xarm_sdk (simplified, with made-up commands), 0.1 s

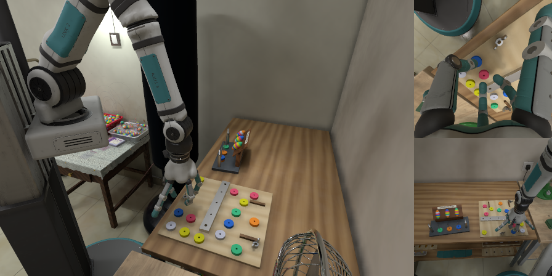R 353 -235 80, 1 0 -100, 71 -70 0, 44, tips 0 -30 147, 111 -36 131, 17 24 147, -18 24 147, -112 -37 129. Camera 169 -811 612, 38 80 -46, 90 -43 1
arm.set_servo_cartesian([352.6, -235.4, 79.7, 179.8, -0.6, 45.4])
arm.set_gripper_position(235)
arm.move_thumb(0.0, -29.7, 146.9)
arm.move_index(110.9, -35.8, 131.0)
arm.move_middle(17.5, 24.3, 146.6)
arm.move_ring(-17.8, 24.3, 146.6)
arm.move_little(-112.5, -36.9, 129.4)

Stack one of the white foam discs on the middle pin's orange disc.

arm.set_servo_cartesian([311.2, -270.1, 68.0, 180.0, 0.1, 44.6])
arm.set_gripper_position(237)
arm.move_thumb(0.0, -30.5, 146.9)
arm.move_index(114.0, -36.9, 127.8)
arm.move_middle(17.5, 24.4, 146.6)
arm.move_little(-112.5, -37.0, 129.3)
